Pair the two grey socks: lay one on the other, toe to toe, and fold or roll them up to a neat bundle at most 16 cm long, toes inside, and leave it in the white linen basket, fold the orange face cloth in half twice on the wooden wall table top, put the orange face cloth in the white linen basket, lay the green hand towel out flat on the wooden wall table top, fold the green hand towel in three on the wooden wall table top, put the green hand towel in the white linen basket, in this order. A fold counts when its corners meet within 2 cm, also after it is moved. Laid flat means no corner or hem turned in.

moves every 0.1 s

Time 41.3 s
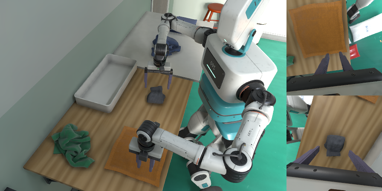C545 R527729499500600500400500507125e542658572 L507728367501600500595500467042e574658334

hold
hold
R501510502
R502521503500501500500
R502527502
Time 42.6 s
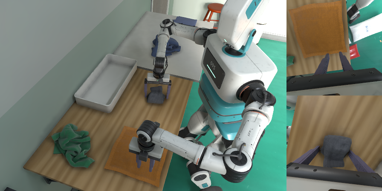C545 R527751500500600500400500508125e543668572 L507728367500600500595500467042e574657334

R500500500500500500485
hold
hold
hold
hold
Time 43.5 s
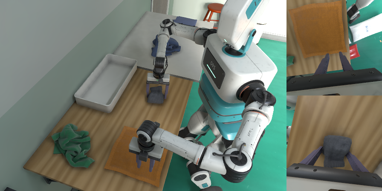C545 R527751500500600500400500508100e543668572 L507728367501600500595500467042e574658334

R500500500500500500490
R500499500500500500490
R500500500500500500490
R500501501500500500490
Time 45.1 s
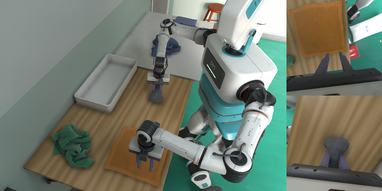C545 R527750500500600500400500508027e543668572 L507728367500600500595500467042e574657334

R500500500500500500490
R500500500500500500490
R500500500500500500490
R500501500500500500490
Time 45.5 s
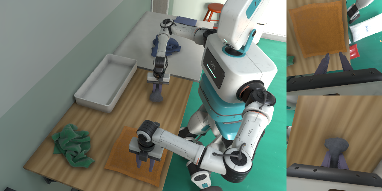C545 R527750500500600500400500508020e543667572 L507728367501600500595500467042e574658334

R500501500500500500490
R500500501500501500490
R498491503 L500500500500504500500
R496480505 L500500500500509500500
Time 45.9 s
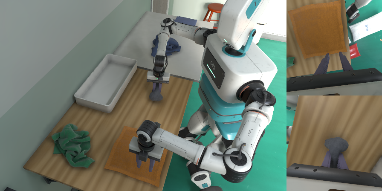C545 R527747501500600500400500509019e543667573 L507728368501600500593500463042e574658334

R493468507e504484506 L500500500500513501500
R490458509e505480507 L500500500500516501500
R488457512501498500500e506482507 L500500500500518500500
R486463514501496500500e506485506 L500500500500518500500
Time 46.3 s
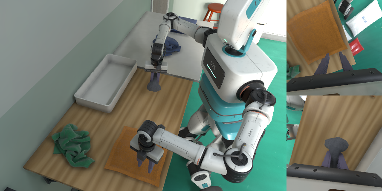C545 R522730505499600500400499506019e546659576 L507728367500600500581500441042e574657334

R483471517500494500500 L500500500500518500500
R481477520500491500500 L500500500500518500500
R479484522501488500500 L500500501500517500500
R477489524501486500500 L500500500500517500500
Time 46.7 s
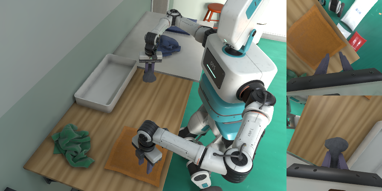C545 R513721514500600500400500491019e550656579 L507728368500600500562500422042e574658334

R475494525501485501500 L500500500500518500500
R474497527501483501500 L500500500500518500500
R474499527501482501500 L500500500500517500500
R474499527501482501500 L500500500500517500500
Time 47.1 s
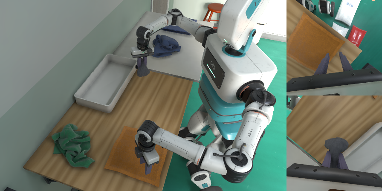C545 R501719526499600500406499467019e552655581 L507728368500600500539500408042e574658334

R474499528501482501500 L500500500500518500500
R474499528501482501500 L500500500500518500500
R473499527501482501500 L500500500500517500500
R473499527501482501500 L500500500500517500500
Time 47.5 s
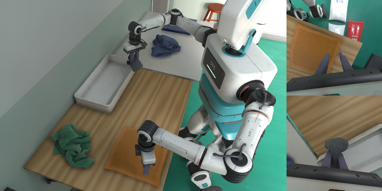C545 R489719538498600501418499443018e552656581 L507728368500600500512500401042e574658334

R473499527501481501500e495497498 L500501500500518500500
R473499527501481501500e494497496 L500500500500518500500
R474499527501482501500e493499495 L500500500500518500500
R474500528502482501500e491500493 L500501500500517500500
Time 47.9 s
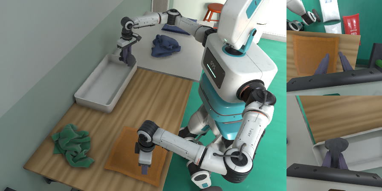C545 R477719550497600500436499423018e549655579 L507728368500600500484500401042e574658334

R473499527502482502500e489499491 L500500500500517500500
R474500527501482501500e489498489 L500500500500518500500
R476504525501483501500 L500500500500518500500
R477508522502485501500 L500500500500517500500
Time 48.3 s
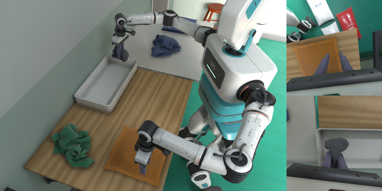C545 R466720561496600501458499409018e544655574 L507728368500600500458500409042e574658334

R481516518502488501500 L500499500500517500500
R484524514501491501500 L500500500500518499500
R488530509501495501500 L500500500500516499500
R492533505 L500500500500514500500
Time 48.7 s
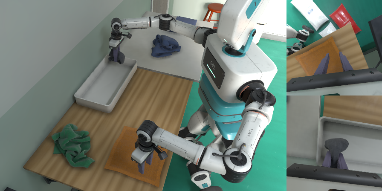C545 R459731566495600501467500405018e538658568 L507728368500600500436500423042e574658334

R494534503 L500500500500513500500
R494533502500499500500 L500500500500513500500
R494531502 L500500500500512500500
R495527501500499501522 L500500500500510500500
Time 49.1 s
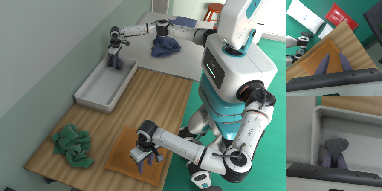C545 R457745567495600501468500405018e535665563 L507728368500600500423500436042e574658334

R498516501 L500500500500506500500
R499505501501500500540
R499500500501500500540
R500500499500500500532 L500501500500500500500
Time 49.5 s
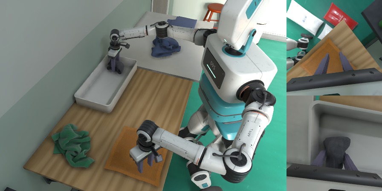C545 R457748567495600502468500405067e534667561 L507728368500600500421500439042e574658334

hold
R500499500
hold
hold
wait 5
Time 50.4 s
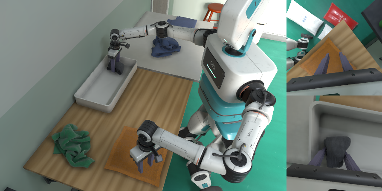C545 R457748567495600502468500405068e534666562 L507728368500600500420500439042e574658334

R500488501 L499501500501504500500
R500475501 L497503501501508500500e498497501
R500463500 L495505502501511500500
R500457499 L493505502501513500500
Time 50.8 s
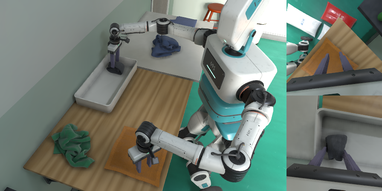C545 R456735567495600502468500405068e535663564 L505729368500600501413501450042e573658334

R502454494500501500500 L493507503501515500500
R505458486500504500500 L492507503502516500500
R510472471499509500500 L493506503502515500500
R515487457499514500500 L493506502501513500500
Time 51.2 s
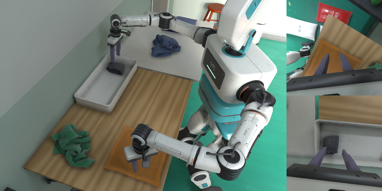C545 R460720558494600502459499409068e537656568 L502732369501600504404502472042e571659336

R518496450499516500500e506495506 L494506502501512500500
R519500447499516499500 L494506502501512500500
R519502446498516499500 L494505502501512500500
R518503447498516500500 L495505502501511500500
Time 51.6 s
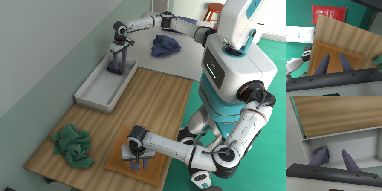C545 R468720535495600502438498422068e539655569 L500735370502600505401503490042e568660339

R518503448498517500500 L495504502502510501500
R518504447498517500497 L495504502502509501500
R518506447498516499500 L496504501501508500500
R518508448497516499500 L496504501500508500500
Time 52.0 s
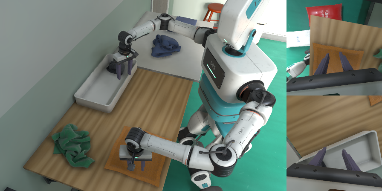C545 R477722512495600501420497440068e535656564 L498737371503600507400502504042e566662340

R518509449497516500494 L497503501500507501500
R518509449497516500494e486502480 L498502501501505501500
R518510448497516499500 L498502501501504500500
R518511448497516499497 L497502501501504500500
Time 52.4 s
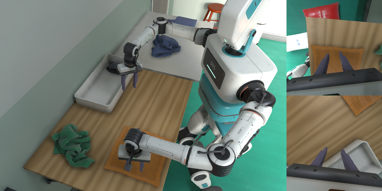C545 R485726489496600499408495461056e529657555 L497738371503600508401502512042e565662341

R518511449497516499500 L497502501500505500500
R518510449497516500497 L498502501500505500500
R517510449497516500500 L498502501501504500500
R518511449497516499497 L498502501501504501500
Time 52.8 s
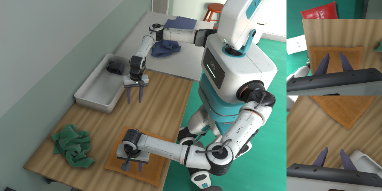C545 R494731467496600496401495485050e523661542 L495738372503600508402501519042e564663342

R518511449497516499500 L498502501500505501500
R518511449497516499497 L498502500500505500500
R517511449497516499500 L498502500501504500500
R517510449497516499497 L498502501501504500500
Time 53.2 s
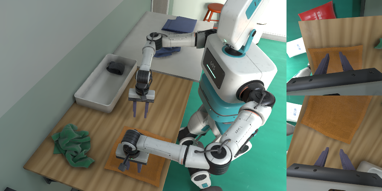C545 R502736444497600494401497510044e520665524 L494739372503600509403501526042e564663343

R517510450497516499500 L498502501501505500500
R517510452497515499500 L498502501500505500500
R514508461498512499500 L498502500500503501500
R510506472498508499500 L499501500500502501500
